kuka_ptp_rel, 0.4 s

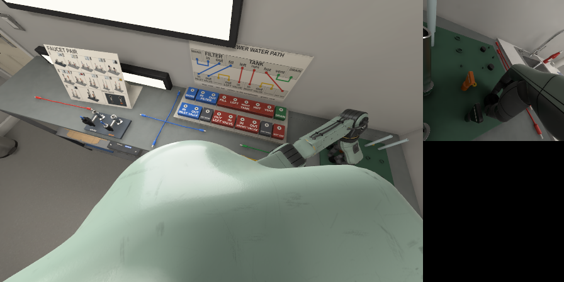R joints 81 47 51 -37 -95 83, 74 -701 930, 0 0 -100, -98 -21 0, 16, tips 19 32 149, 20 81 150, 8 53 83, -13 48 74. Torso joints 684. Base. Camera 86 -20 1641, 38 -14 -91, -34 -94 0

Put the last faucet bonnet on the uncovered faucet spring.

PTP_REL {A1 -0.33, A2 0.30, A3 0.25, A4 -0.96, A5 -0.95, A6 -0.49}
GRIP(0.7)
SET_middle({middle_x 0.1, middle_y 0.1, middle_z -4.0})
SET_ring({ring_x 0.0, ring_y 1.3, ring_z -4.4})
